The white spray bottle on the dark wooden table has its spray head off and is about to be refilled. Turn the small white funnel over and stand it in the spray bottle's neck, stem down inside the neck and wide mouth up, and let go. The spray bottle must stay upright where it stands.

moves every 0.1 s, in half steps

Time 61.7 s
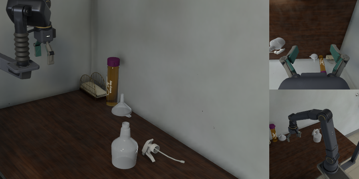C524 R418659672500600500440500580096e382570615

hold
R506506503503506505500
R517514508507514509500
R528524514512522516500
R538532520517530523500
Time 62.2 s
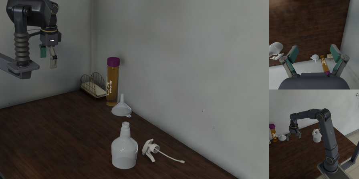C524 R422663675491599507451489586096e386571617

R545538523522536527500
R551542525524540530500
R553542528524542532500
R552542530526542532500
R554544530526544530500
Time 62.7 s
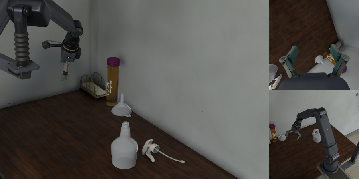C524 R437674682472589536494460592096e404580622

R554544532524544530500
R554544532524542532500
R554544532526542532500
R554544532526544530500
R554544532524544530500
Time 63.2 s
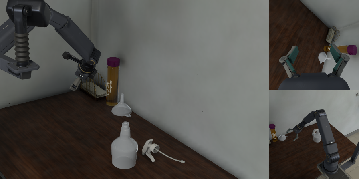C524 R452687691469568567543447573096e424594621

R554544534524544532500
R554544534526542530500
R554544534526542530500
R553544536524544532500
R553544536524544532500
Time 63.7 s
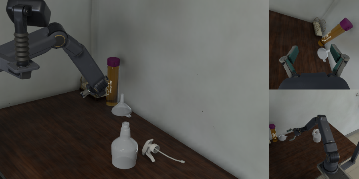C524 R467699700485542589581453536096e439615617

R555544536526544530500
R555544536526544530500
R553546536524542532500
R553546536524542532500
R555546538524544532500
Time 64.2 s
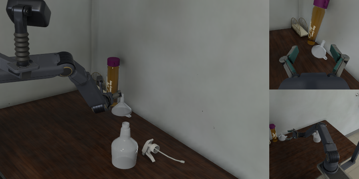C524 R483712709514520597597477490096e446640615

R551542536522542529500
R544538533521536525500
R533530527518528519500
R521522519512520514500
R510510512505512509500
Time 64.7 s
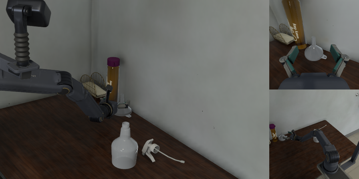C524 R493720715537511592593499462096e443660619

R503502507
R497500504500500500500
R498500502
R498500502500500500460
R501506508500500500460
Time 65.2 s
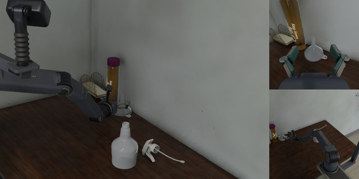C524 R493721716538511592592500461096e443660620

R505514521500500500460
R510520532
R513520536500500500460
R511516536500500500460
R512508530500500500460
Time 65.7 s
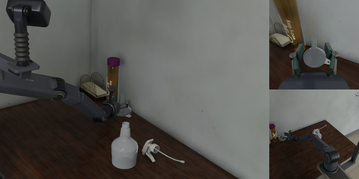C524 R495725725538511592593500462062e437670629

R511504524
R508502517
R503502508
R502500502
hold
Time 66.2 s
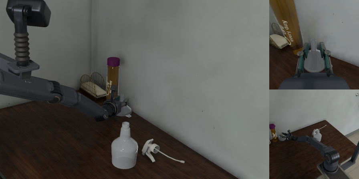C524 R497725728538511592592500462036e432676633

R500500500500500500477
R500500500
hold
hold
hold
hold
